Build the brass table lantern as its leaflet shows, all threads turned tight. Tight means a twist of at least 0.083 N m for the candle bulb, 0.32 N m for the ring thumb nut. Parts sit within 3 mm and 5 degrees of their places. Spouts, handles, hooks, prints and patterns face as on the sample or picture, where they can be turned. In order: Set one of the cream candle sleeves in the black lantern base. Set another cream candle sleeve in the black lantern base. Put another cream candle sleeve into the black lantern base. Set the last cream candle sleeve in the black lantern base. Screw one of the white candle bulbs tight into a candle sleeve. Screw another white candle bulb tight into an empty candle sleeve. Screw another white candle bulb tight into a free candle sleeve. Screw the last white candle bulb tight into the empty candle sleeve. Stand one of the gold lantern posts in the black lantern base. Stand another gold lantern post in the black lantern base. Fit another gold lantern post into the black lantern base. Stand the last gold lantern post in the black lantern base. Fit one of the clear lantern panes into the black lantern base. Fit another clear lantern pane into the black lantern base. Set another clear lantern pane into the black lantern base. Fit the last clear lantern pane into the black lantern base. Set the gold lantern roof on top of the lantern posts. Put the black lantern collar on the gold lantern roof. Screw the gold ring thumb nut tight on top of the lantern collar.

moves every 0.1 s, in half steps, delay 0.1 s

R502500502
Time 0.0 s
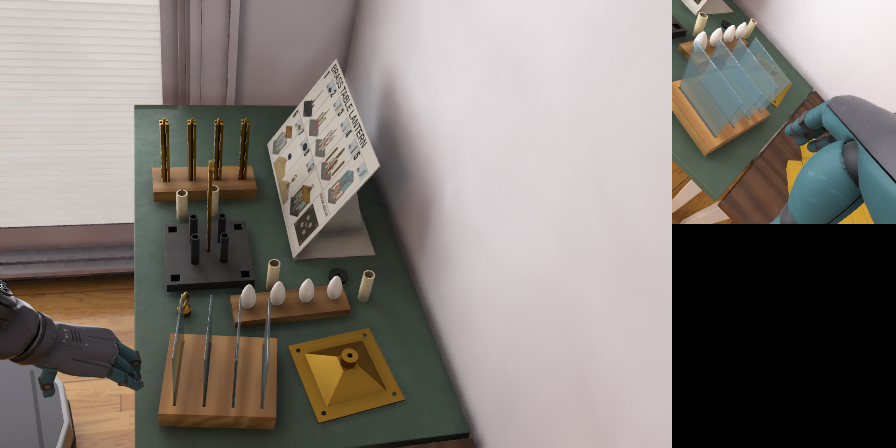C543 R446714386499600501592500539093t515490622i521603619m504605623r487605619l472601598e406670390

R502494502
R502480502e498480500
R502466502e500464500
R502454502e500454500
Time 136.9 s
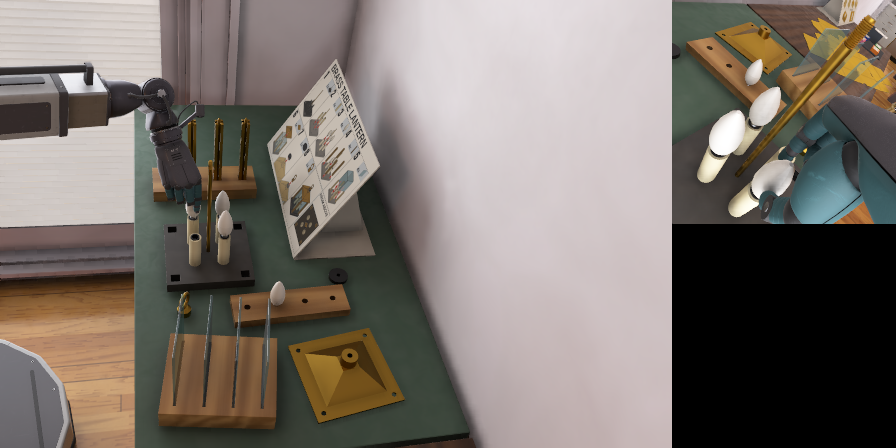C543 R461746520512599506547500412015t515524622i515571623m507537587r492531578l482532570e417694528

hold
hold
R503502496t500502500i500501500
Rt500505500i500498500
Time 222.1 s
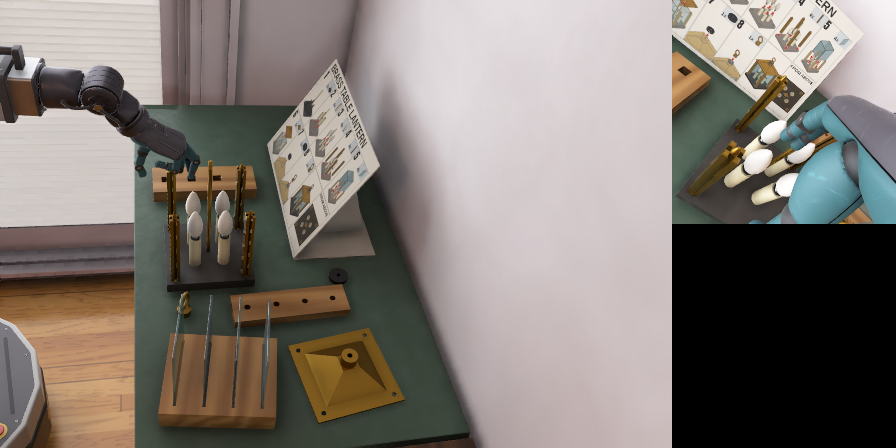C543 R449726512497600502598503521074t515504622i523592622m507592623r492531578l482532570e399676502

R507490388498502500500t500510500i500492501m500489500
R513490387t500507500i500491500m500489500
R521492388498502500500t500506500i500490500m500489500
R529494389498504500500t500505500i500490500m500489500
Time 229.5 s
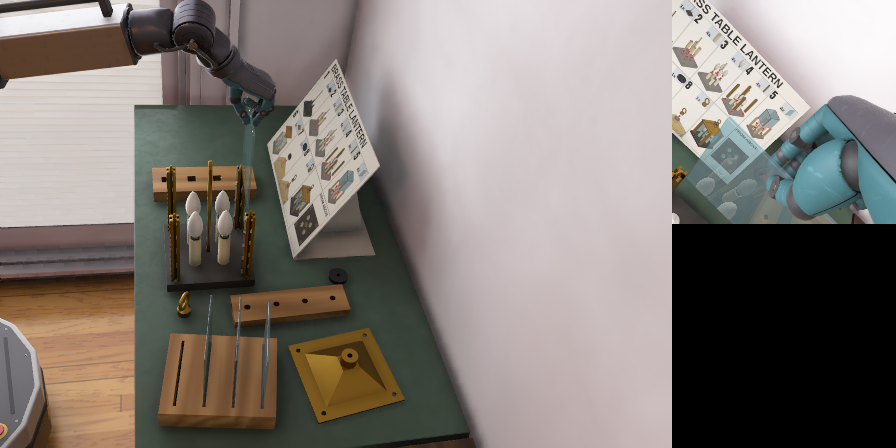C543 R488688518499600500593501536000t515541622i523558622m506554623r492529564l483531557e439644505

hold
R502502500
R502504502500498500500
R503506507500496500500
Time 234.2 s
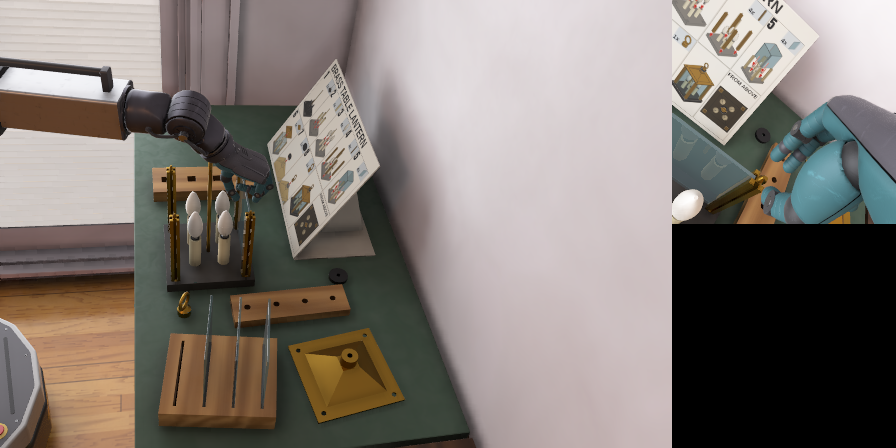C543 R489720493500600502597500524023t515529622i523567623m506566623r492530576l482531568e438672485

R486502377498512500500r499501502
R484506378498512502500l500501502
R484508376498512502500
R486508377498510500500
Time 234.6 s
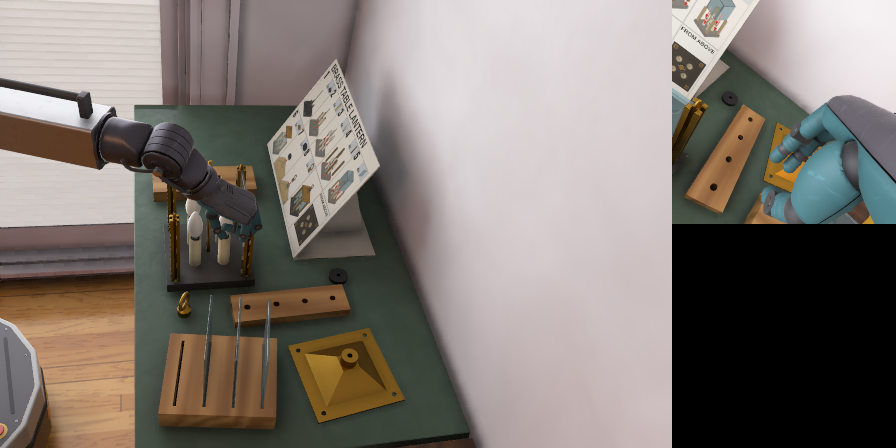C543 R485721466499600501599501514022t515529622i523566623m506566623r491531578l482532570e435672464

R486512379498510500500
R485518383498510502500
R487526395498508502500
R491534414498506500500
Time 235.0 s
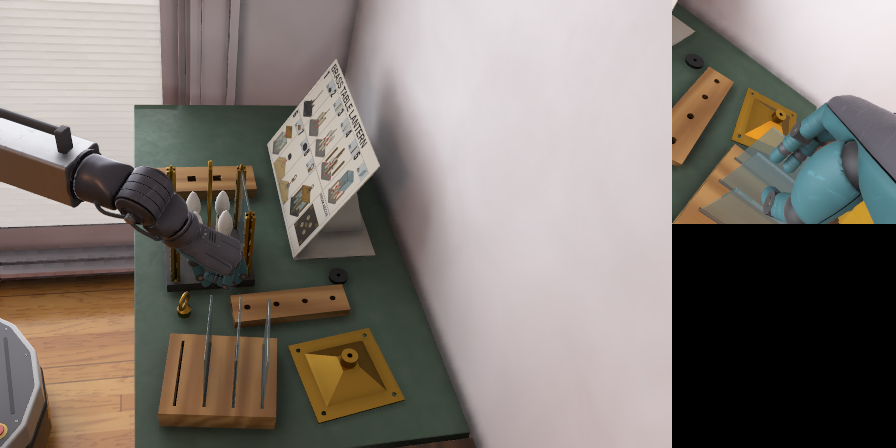C543 R482725440499600501600501508022t515529622i523566623m506566623r491531579l482532570e432676444

R494536447498506500500
R496532475
R499520492
hold
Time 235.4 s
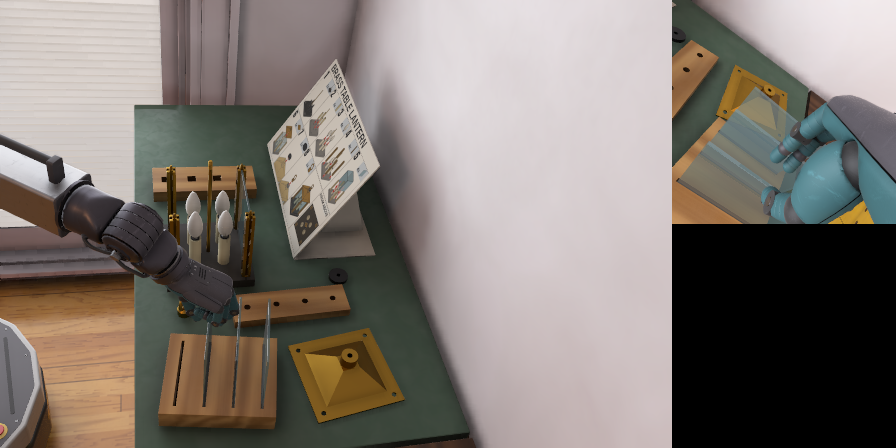C543 R481732431499600500600501505022t515529622i523566623m506566623r491531579l482532570e431681438

R502500502
hold
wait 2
R501500504
hold
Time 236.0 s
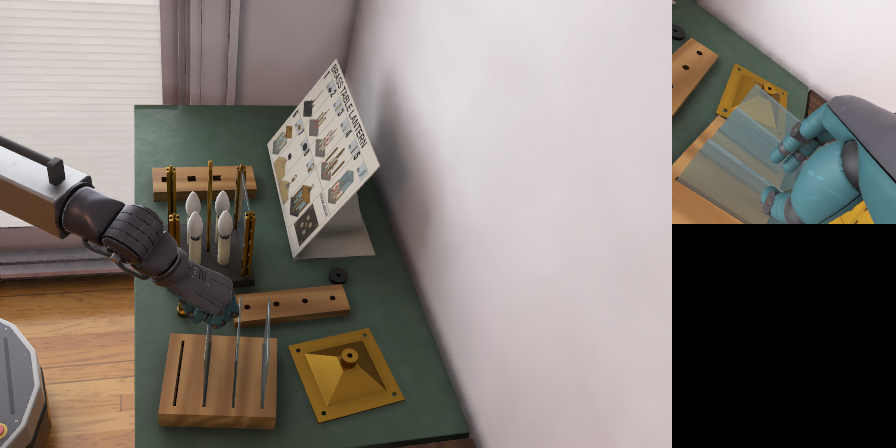C543 R481732432499600500600501505022t515529622i523566623m506566623r491531579l482532570e431681438

hold
hold
R502510500t500503500i500496500m500496500
R502522500t500505500i500495500m500495500
R502528500i500495499m500495500
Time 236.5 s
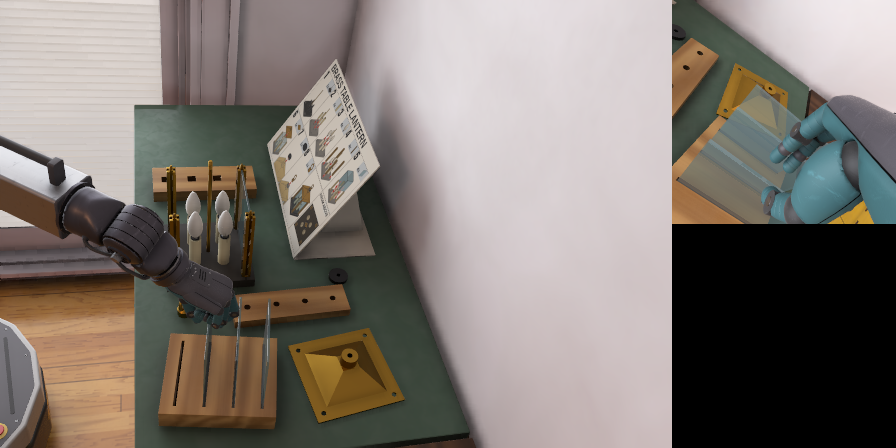C543 R481734432499600500600501505019t515531622i523564623m506564623r491531579l482532570e431683438

R502528500t500504500i500495499m500495500
R502524500t500504500m500495500
R500516502t500504500i500499500m500495500
Rt500504500m500495500
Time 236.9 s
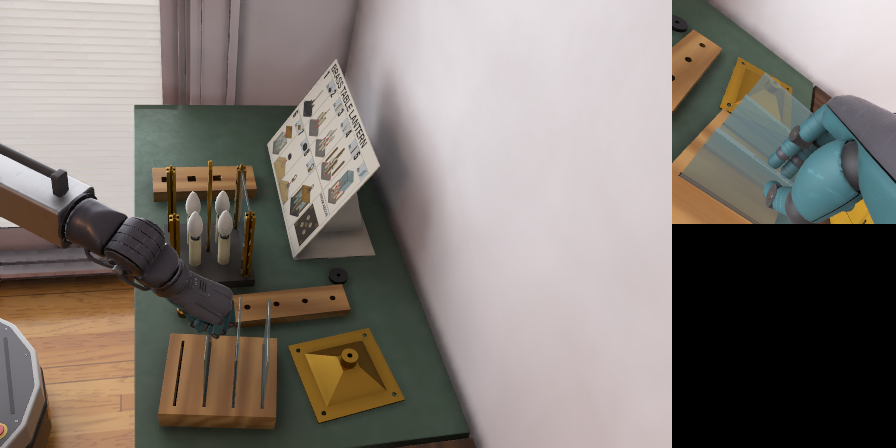C543 R481739431499600500600501505007t515536622i523559622m506558623r491531579l482532570e431688438

Rt500504500i500499500m500495500
Rt500505500i500496499m500497500
Rt500499500m500500499
Rt500499499i500496499
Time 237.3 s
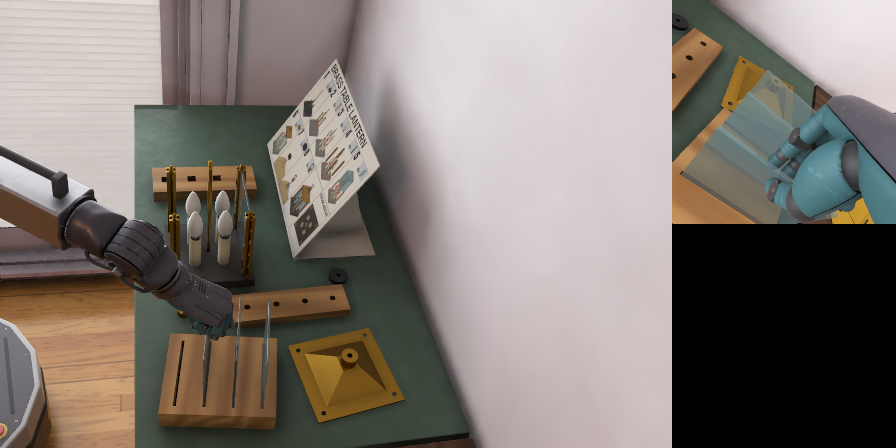C543 R481739432499600500600501505002t515538623i523556622m506555624r491531579l482532570e431688438

hold
Ri500497499
Rt501505498i500501500m500498499r500500499
R502498500t501510497i499499500m500496499r501499496l501500498
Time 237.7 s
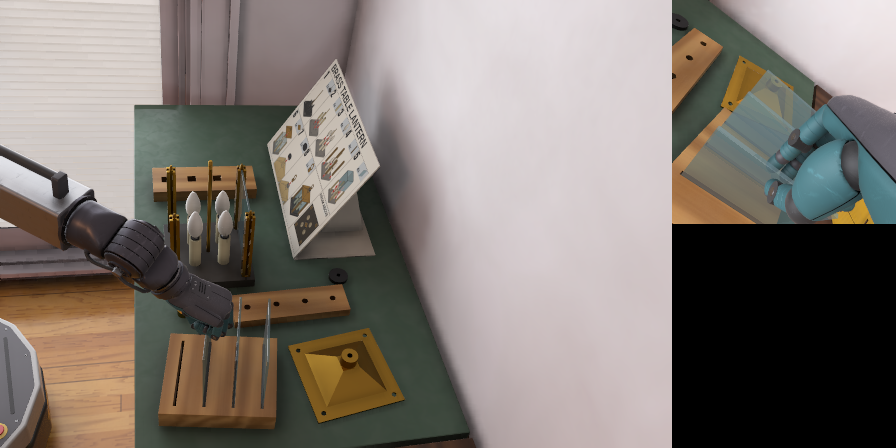C543 R481740432499600500600501505003t515536622i524554621m506555623r491531579l482532570e431688438

R502482500t502514495i499496499m500494497l502499496
R502464502t501512496i499494498r500499496
R500452502t501510496m499493497r500499496l502499496
R499450504r500499496l501499496
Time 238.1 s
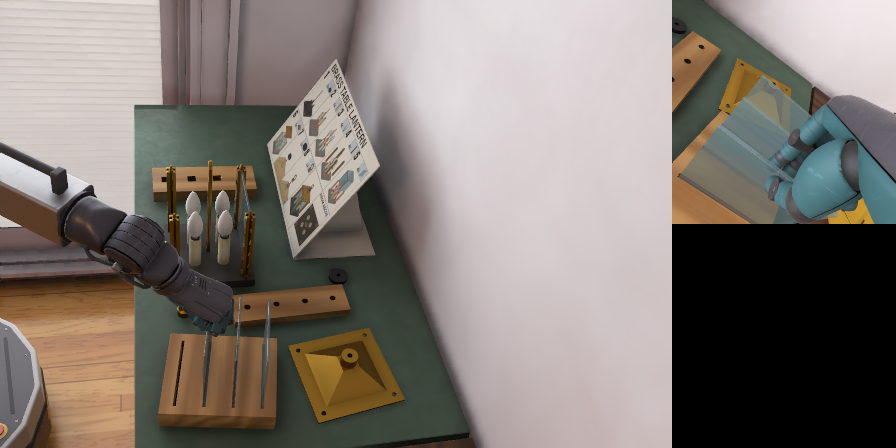C543 R481734432499600500600501505000t515539621i524554621m507554622r492530575l483531566e431682438

R500450512500506500500r500499496l501499496
R498450524500516500500r500499496l501499496
R496436542500528500500t501511496r500499496l501500497
R493422558500540500500r500499496l500500498
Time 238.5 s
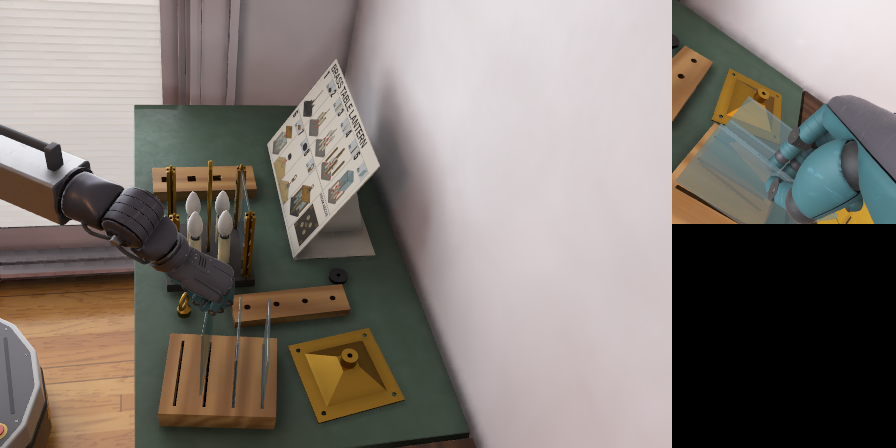C543 R480723435499600500600501496000t515539621i524554621m506554623r492529570l484530561e430672445

R491414572500548500500r500499496l500500498
R490412577500552500500
R492414582500552500500r500500496l500501499
R493418586500552502500
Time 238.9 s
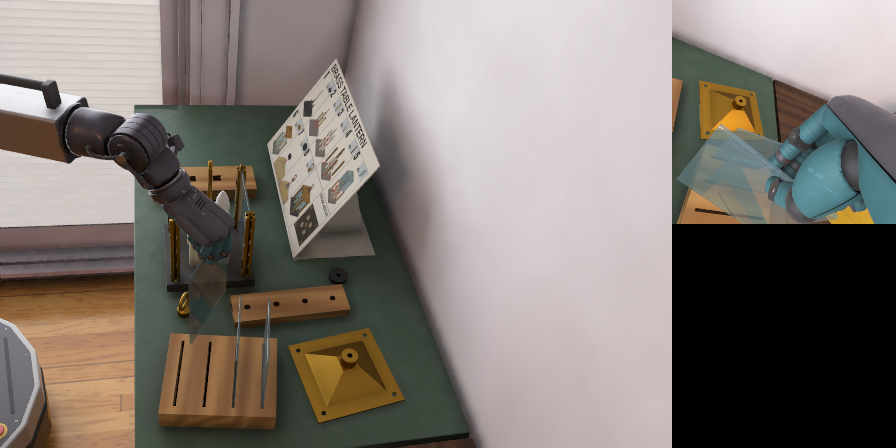C543 R478704451500600500592500460000t515539622i524554621m506554623r492528567l483530558e428656468

R494424592500552502500
R493432598500552502500
R493440604500552502500
R495450604500550502500
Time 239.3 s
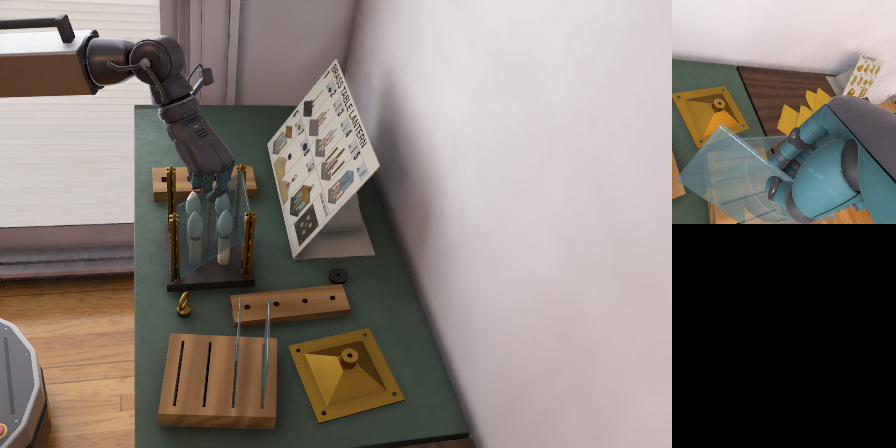C543 R476687471500600500569500427000t515539622i524554621m506554623r492528565l483531557e431643494

R496468596500544500500r500501498l501500500
R498490583500538502500
R498510564502530502500
R501524547502522502500
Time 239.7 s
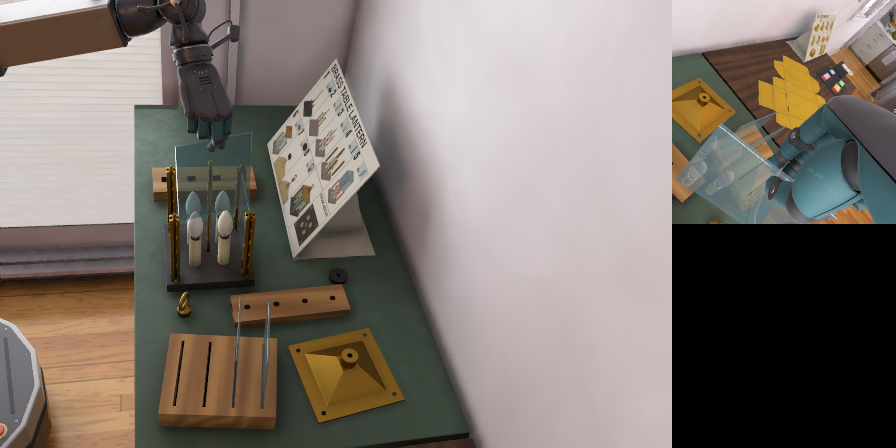C543 R475682491500600499542499409000t515539622i524554621m506554623r492529564l483531557e436639514

R502532529502512502500
R502532514
R501518504
R500506500
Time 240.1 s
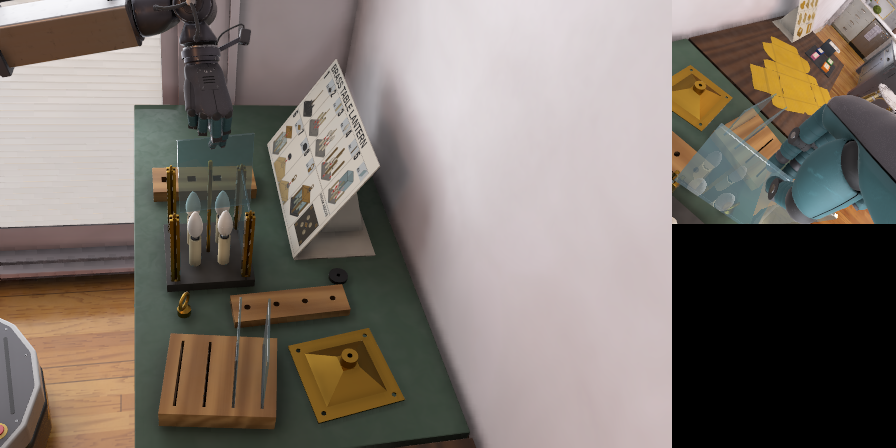C543 R475688496499600500534500406000t515539622i524554621m506554623r492529564l483531557e438644518

hold
hold
Rt500510497
hold
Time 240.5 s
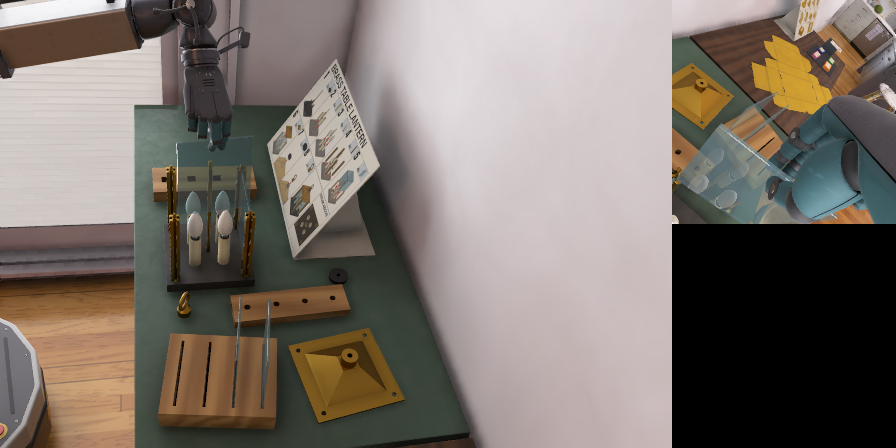C543 R475688496499600500535500406000t515539622i524554621m506554623r492529564l483531557e438644518

hold
R502500498
hold
hold
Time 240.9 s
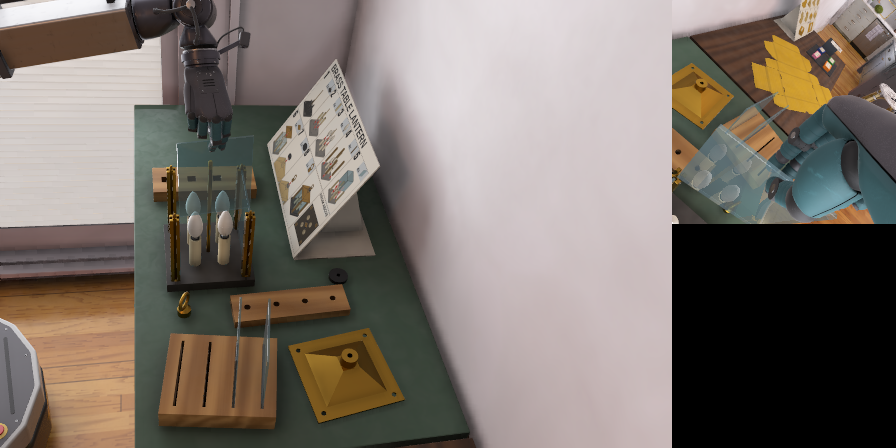C543 R475688496499600500535501406000t515539622i524554621m506554623r492529564l483531557e438644518

hold
R500500500500502500500
R500502502500506500500
R497506504500510500500
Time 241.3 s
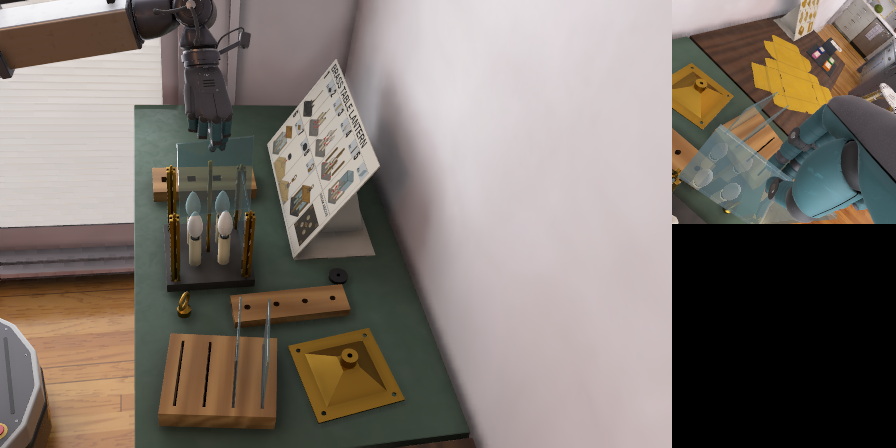C543 R475688496499600500533501406000t515539622i524554621m506554623r492529564l483531557e438644518

R495508503500514500500
R495506503500514500500
R498504502500512500500
R500504502
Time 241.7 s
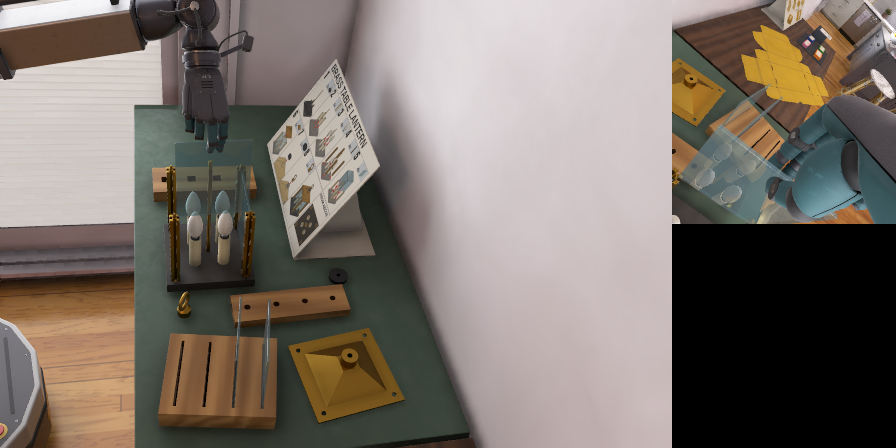C543 R474690497500600500524500403000t515539622i524554621m506554623r492529564l483531557e439646520

R502506500500502502500
R502508500
R500508500t501510496i499496499m500493496
R500506500
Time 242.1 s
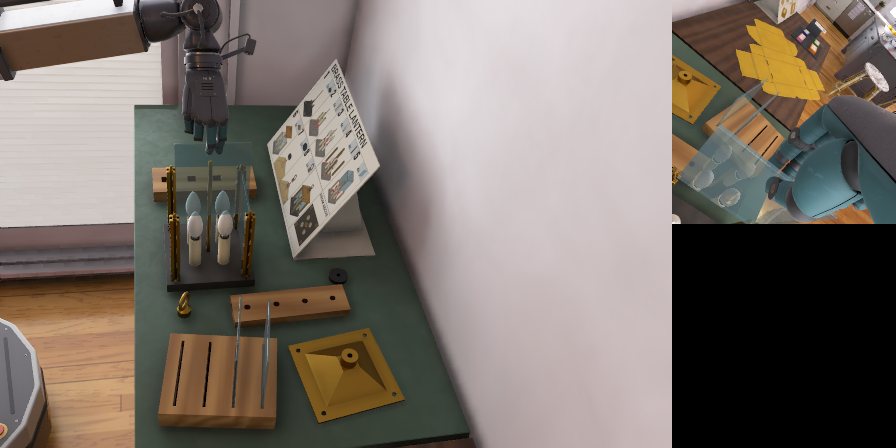C543 R474691497499600500522500402000t515539622i524554621m506554623r492529564l483531557e440647520

R500506498
R502506498
R502506500
R502506500
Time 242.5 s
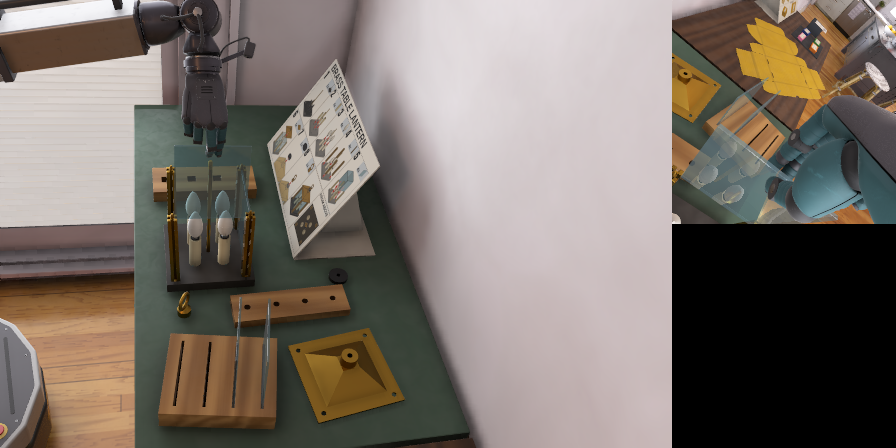C543 R474693497499600500522501402000t515539622i524554621m507553622r492529564l483531557e440648520

hold
R500500500
hold
hold
R502496500
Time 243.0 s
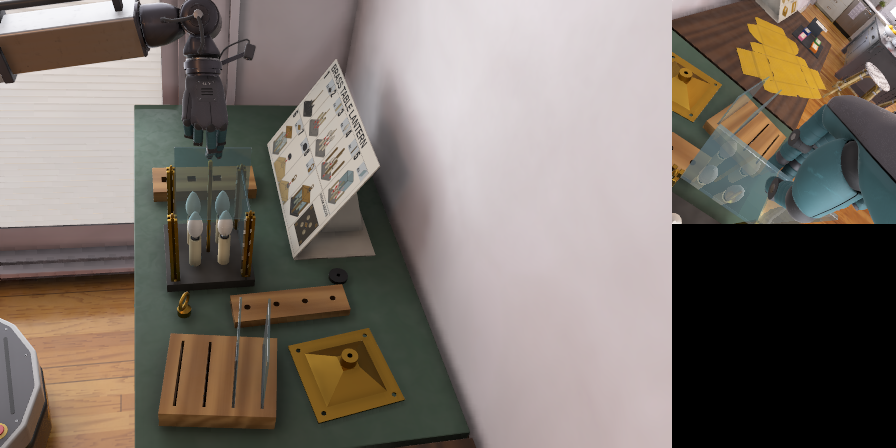C543 R474693497499600500522500403000t515539622i524554621m507553622r492529564l483531557e440649520

R502492500500500498500
R500490500
R500492500
R502494500500498500500
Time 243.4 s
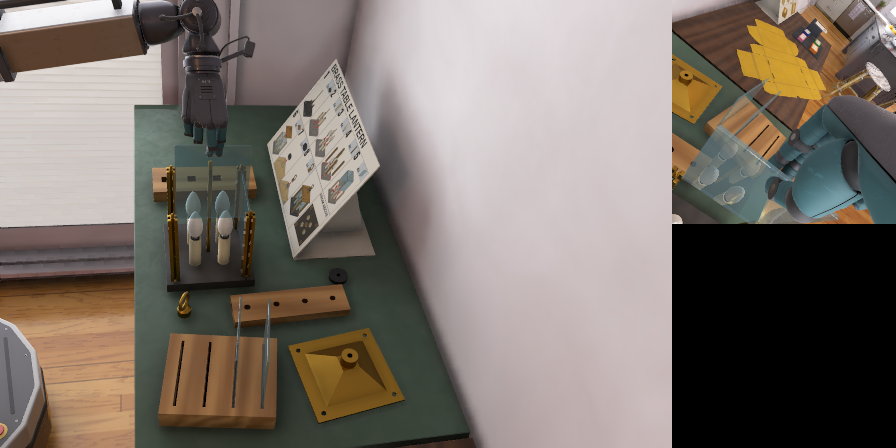C543 R474692497500600500522500403000t515539622i524554621m507553622r492529564l483531557e439647520

R502496502
R500498502500498500500
R500502500
R500504500
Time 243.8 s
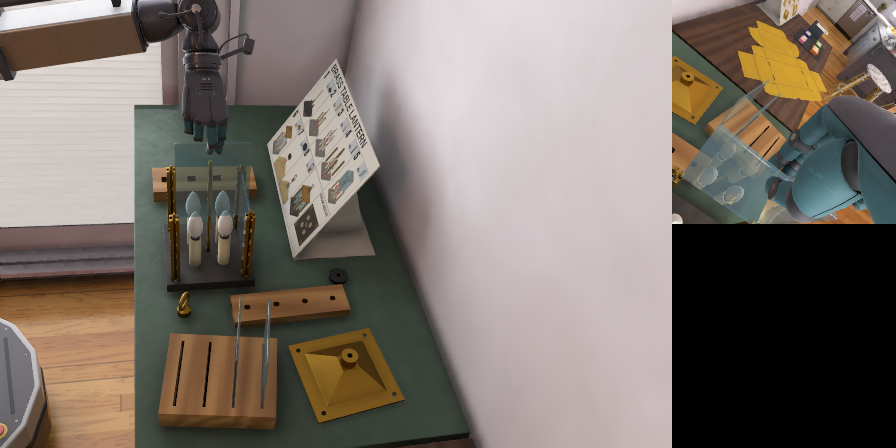C543 R474691497500600500524500403000t515539622i524554621m507553622r492529564l483531557e439647520

R502504500
R502506500
R500506500
R500506500
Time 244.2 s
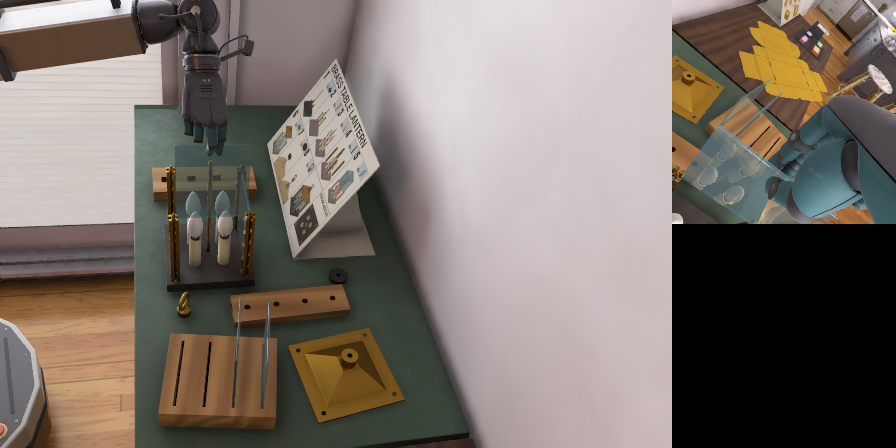C543 R474693497500600500524500403000t515539622i524554621m507553622r492529564l483531557e439648520

hold
R502502500
hold
hold
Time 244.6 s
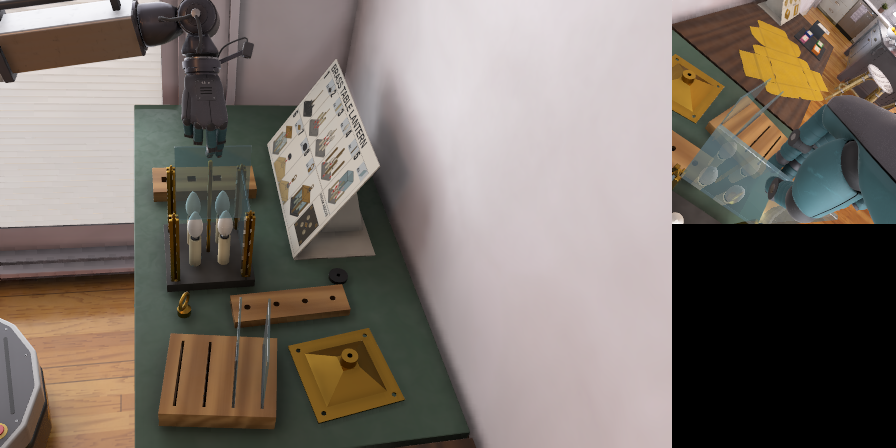C543 R474693497500600500524500403000t515539622i524554621m507553622r492529564l483531557e439649520

R500520498
R500544498
R503564496502500500500
R505576497
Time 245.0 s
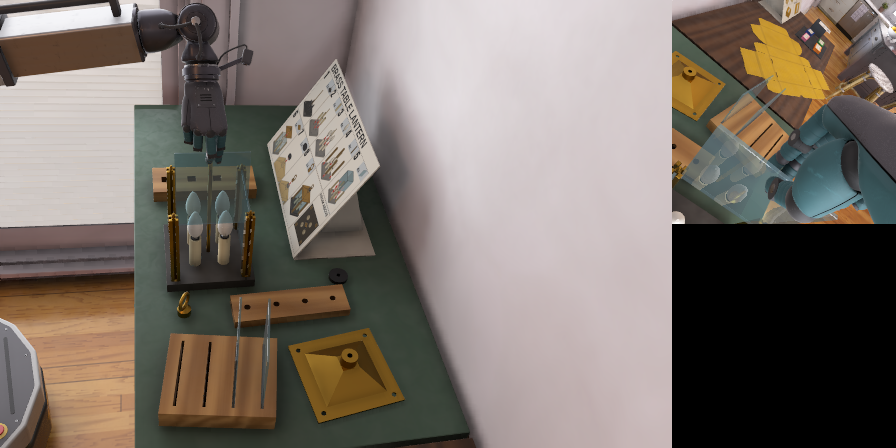C543 R474700497500600501524501403000t515539622i524554621m507553622r492529564l483531557e439656520

R505582497502500502500
R502584498502500502500
R502582498504500501500
R503580496
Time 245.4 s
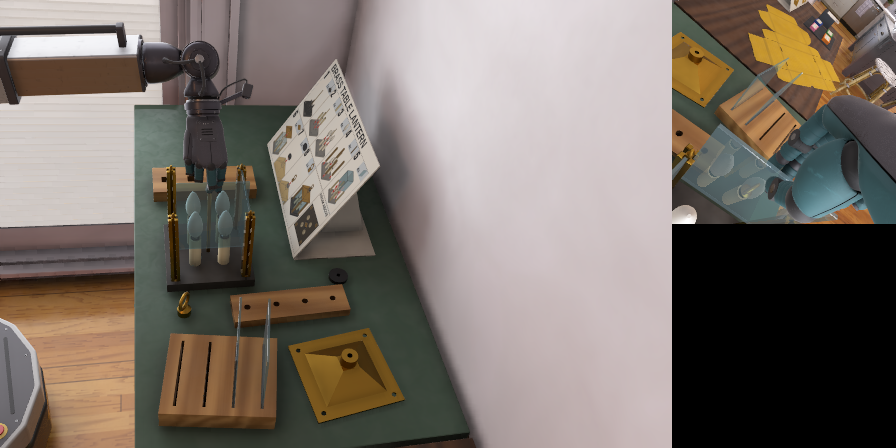C543 R474719496498600502524502403000t515539622i524554621m507553622r492529564l483531557e440671518

R501574496
R500562498502500500500
R502540498
R502522498
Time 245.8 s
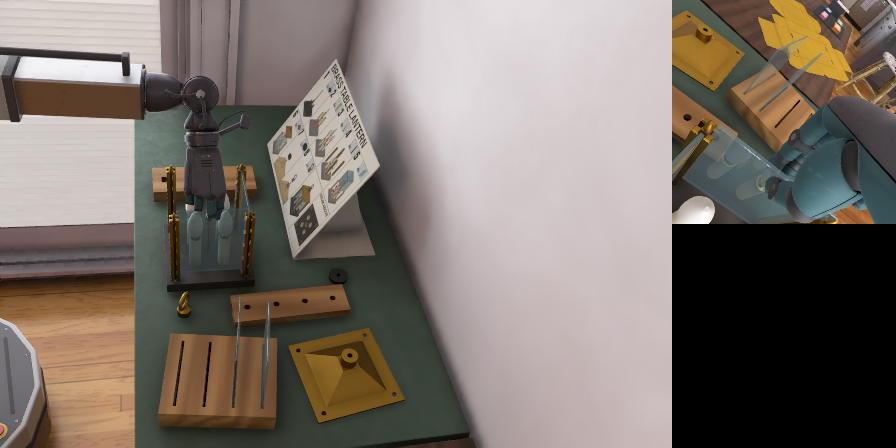C543 R474734496498600504524504403000t515539622i524554621m507553622r492529564l483531557e440683517

R500510500
R500502500
hold
hold
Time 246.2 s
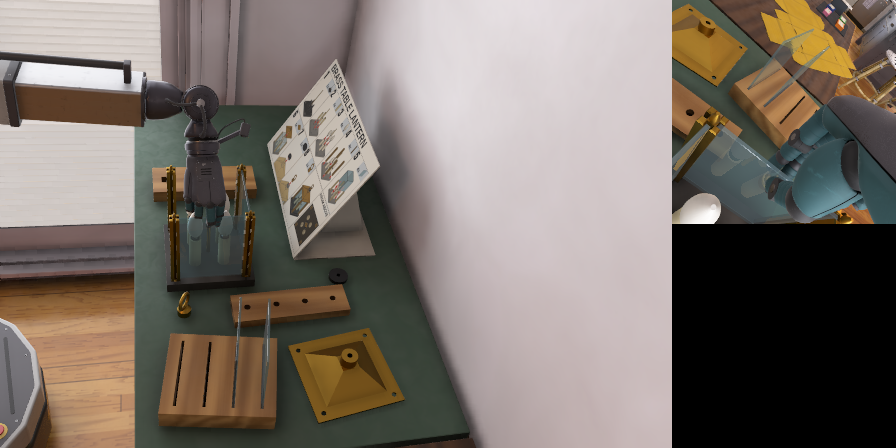C543 R474736496498600504524504403000t515539622i524554621m507553622r492529564l483531557e440684517

R502502500t500508497i499497499m499495497
Rt500503499i500499500m500498499r500500499
Rt500499500i500501500m500501500r500500499
R500498500r499500500
R500482500t500499500i500501500m500501500r499500500
R502462500i500501500m500501500r500500499
R503452496500496500500t500497500i500503501m500503500r500500499
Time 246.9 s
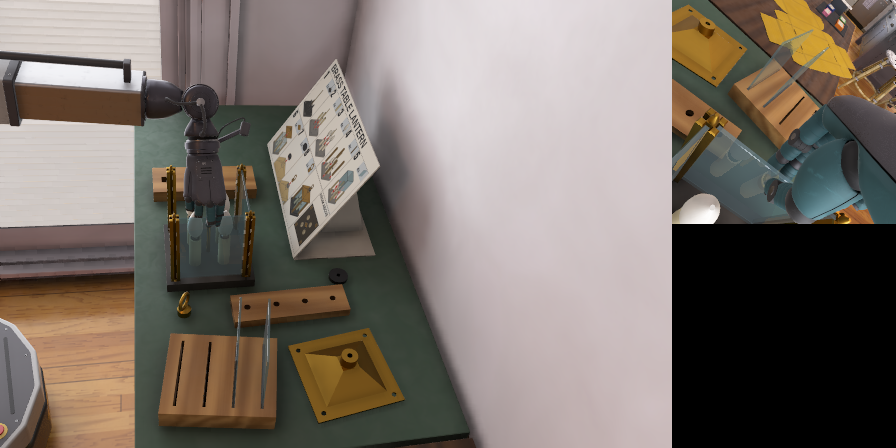C543 R474733496499600504524504403004t515537622i524555621m507555622r492529565l483531557e440680517

R501448490500490500500t500494500i500507502m500507500r500500503l500500503
R503448480500478500500t500492499i500510501m500510500r499501507l500500505
R507450467498466500500t500495500r499501505l499501510
R512454449498458498500i500504500r500500503l499501506
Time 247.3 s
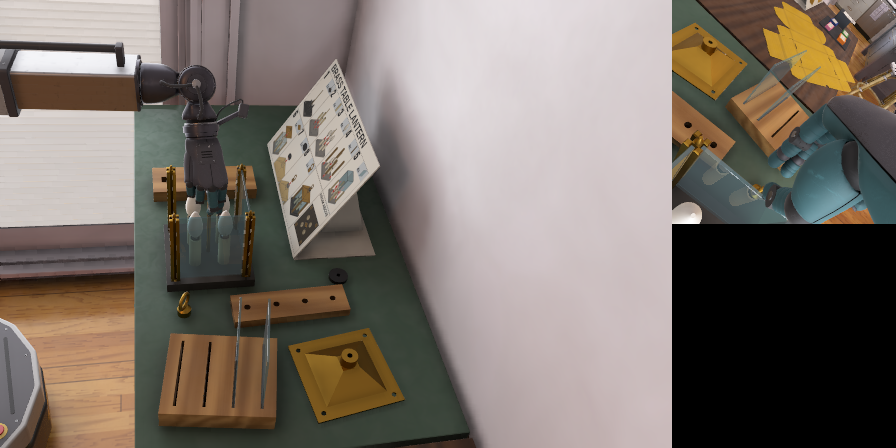C543 R475722492498600504536504407018t515530622i524564623m507564622r492529570l483531561e437671512

R516458434498452498500m499501500r500501503
R523466414498450498500r500501503l500501502
R531478400498448498500r500501503l500501502
R534494396498446498500r500501503l500501502
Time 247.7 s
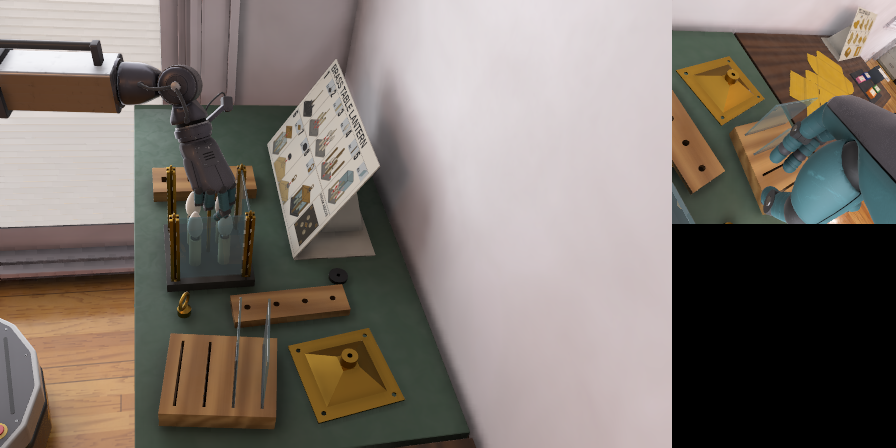C543 R479713476498600502567503426022t515529622i524566623m506566622r492530574l482532566e434665491

R533506400498446498500r499501503l500500505
R535518404498446498500
R534526408498446498500
R532534410500448498500
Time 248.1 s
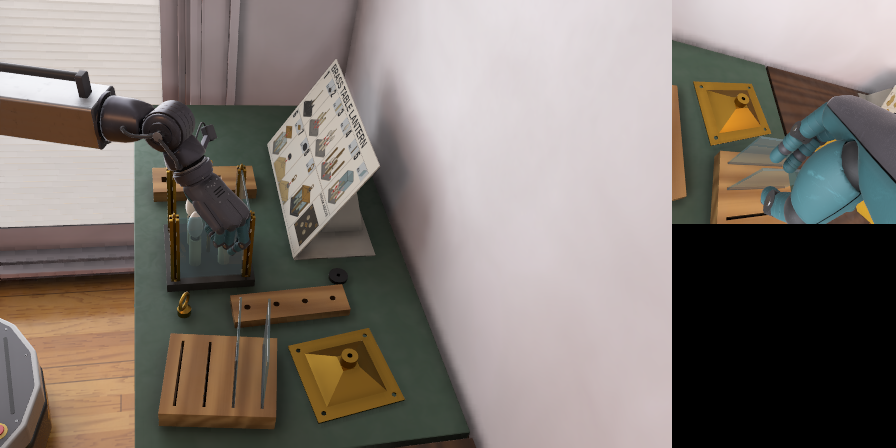C543 R486715454498600500592502460022t515529622i524566623m506566622r491531578l481532570e437667465

R531540414500448498500
R530550424500452498500
R524556437500462500500
R516550460500476500500
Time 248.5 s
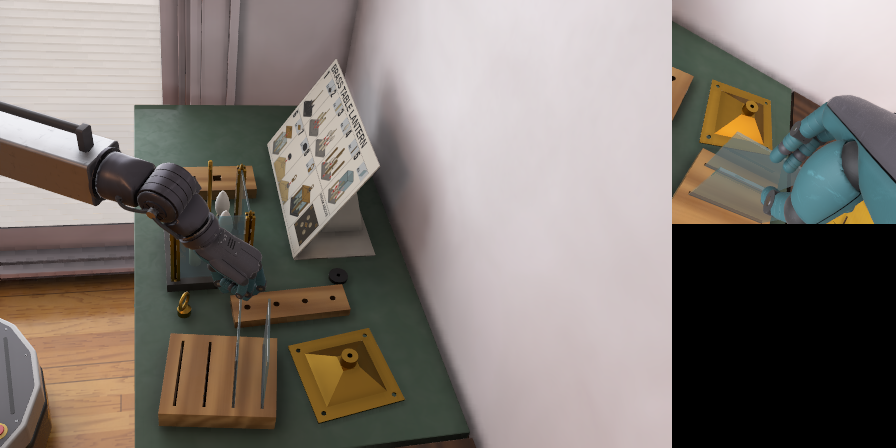C543 R492725436499600500600501497022t515529622i524566623m506566622r491531578l481532570e443676441

R509542483500488498500l501501500
R503524496
hold
hold
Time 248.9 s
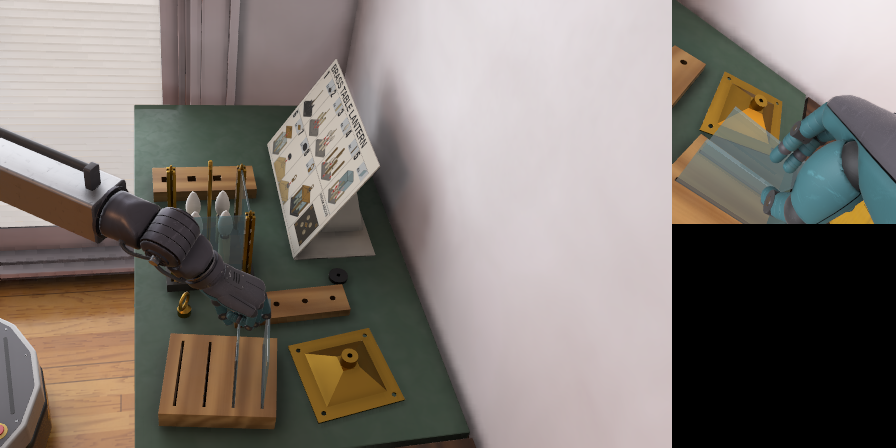C543 R494732432499600500600501505022t515529622i524566623m506566622r491531578l482532570e444682437

hold
hold
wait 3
R501510504t500504499i500498500m500498500
R501522504498498502500t500506500i500496500m500496501
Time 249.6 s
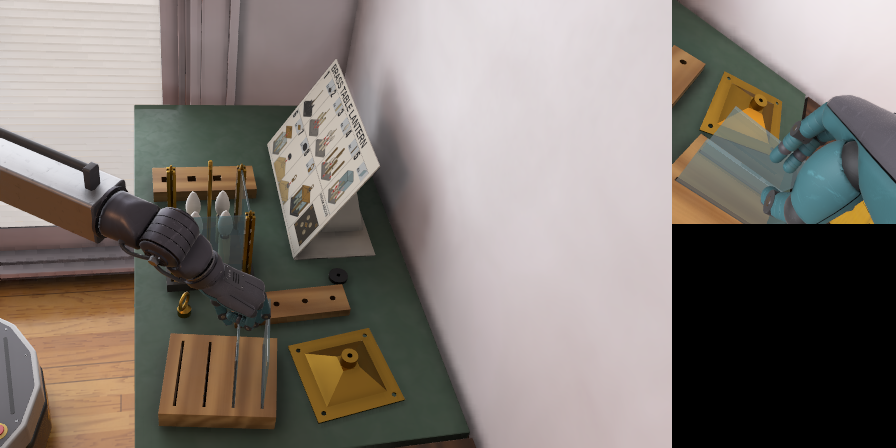C543 R494733432499600500600501505021t515530622i524566623m506565622r491532578l482532570e444682438

R502528502i500496500
R502528502500500500500t500504500i500495499m500496500
R500524502t500504500i500496499m500494500
R500516502t500504500m500494500
